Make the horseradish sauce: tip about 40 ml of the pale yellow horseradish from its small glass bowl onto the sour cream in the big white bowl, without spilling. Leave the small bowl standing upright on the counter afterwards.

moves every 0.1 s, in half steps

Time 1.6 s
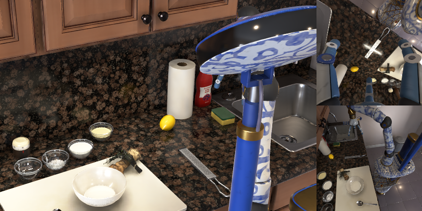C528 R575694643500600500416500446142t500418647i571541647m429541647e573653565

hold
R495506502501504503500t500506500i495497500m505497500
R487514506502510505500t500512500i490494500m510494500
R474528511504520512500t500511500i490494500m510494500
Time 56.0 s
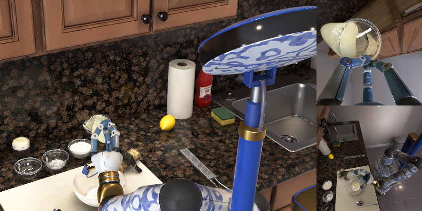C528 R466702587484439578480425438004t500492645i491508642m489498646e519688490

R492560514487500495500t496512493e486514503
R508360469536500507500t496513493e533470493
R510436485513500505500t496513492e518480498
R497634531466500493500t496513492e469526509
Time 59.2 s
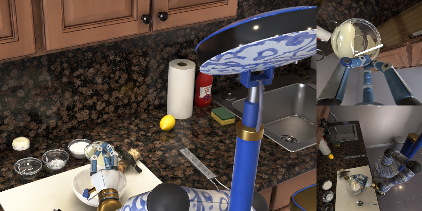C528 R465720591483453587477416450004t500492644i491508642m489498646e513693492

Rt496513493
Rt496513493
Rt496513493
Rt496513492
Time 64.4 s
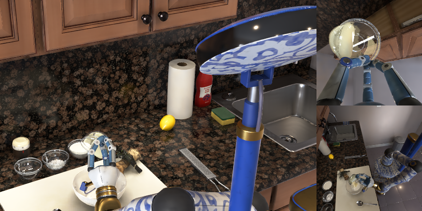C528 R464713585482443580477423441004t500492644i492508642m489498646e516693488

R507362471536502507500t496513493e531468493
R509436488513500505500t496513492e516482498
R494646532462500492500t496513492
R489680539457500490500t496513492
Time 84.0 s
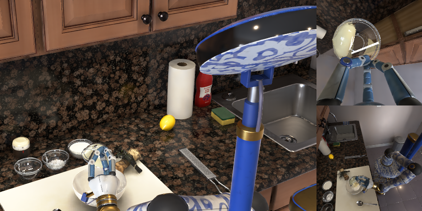C528 R464720586482448583476420445004t500492644i492508642m490498646e513698488

Rt496513493
Rt496513492
Rt496513492
Rt496513492
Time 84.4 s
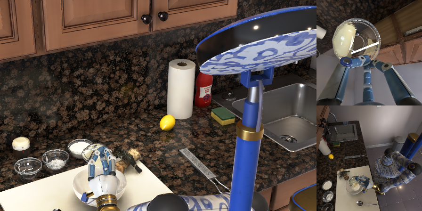C528 R464720586482448583476420445004t500492644i492508642m490498646e513698488

Rt496513492
Rt496513492
Rt496513493
Rt496513493
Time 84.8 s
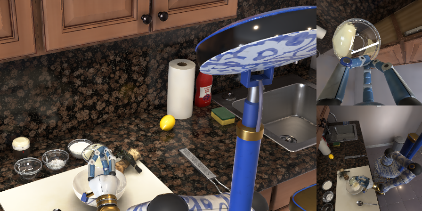C528 R464720586482448583476420445004t500492644i492508642m489498646e513698488

Rt496513493
Rt496513492
Rt496513492
Rt496513492
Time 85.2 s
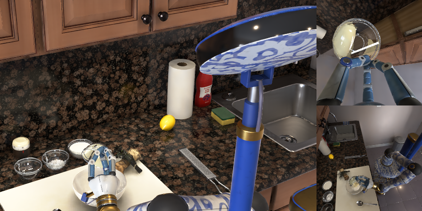C528 R464720586482448583476420445004t500492644i492508642m490498646e513698488

Rt496513492
Rt496513493
Rt496513493
Rt496513493
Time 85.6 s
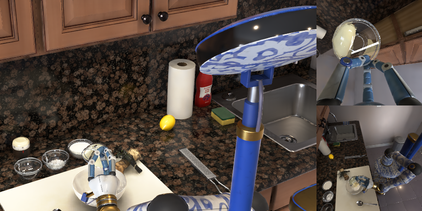C528 R464720586482448583476420445004t500492645i492508642m489498646e513698488

Rt496513492
Rt496513492
Rt496513492
Rt496513492
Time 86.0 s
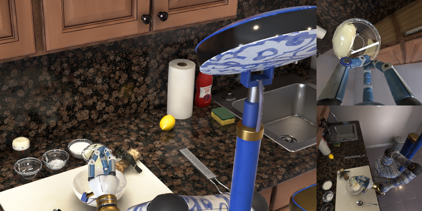C528 R464720586482448583476420445004t500492644i492508642m490498646e513698488

Rt496513492
Rt496513493
Rt496513493
Rt496513493
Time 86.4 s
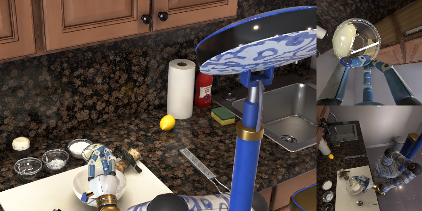C528 R464720586482448583476420445004t500492645i492508642m490498646e513698488

Rt496513492
Rt496513492
Rt496513492
Rt496513492
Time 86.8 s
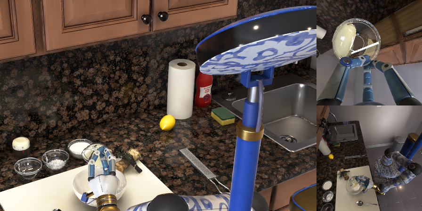C528 R464720586482448583476420445004t500492644i492508642m490498646e513698488

Rt496513493
Rt496513493
Rt496513493
Rt496513492
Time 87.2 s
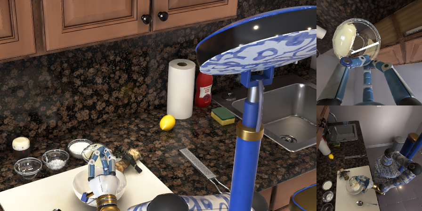C528 R464720586482448583476420445004t500492645i492508642m490498646e513698488

Rt496513492
Rt496513492
Rt496513492
Rt496513493
